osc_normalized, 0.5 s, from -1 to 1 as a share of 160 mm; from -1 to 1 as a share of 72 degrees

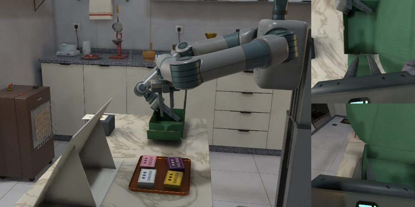R 499 -130 22, -80 -3 -60, -5 100 0, 9. L 528 121 130, -6 -18 -98, -98 -19 9, 34. Base. Camera 342 1572 595, 16 -95 -28, -99 -17 2

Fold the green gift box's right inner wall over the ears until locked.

[-0.003, 0.002, 0.002, 0.000, 0.000, 0.000, 0.90, -0.106, 0.556, 0.080, -0.092, 0.245, 0.375, 0.21, 0.000, 0.000, 0.000]
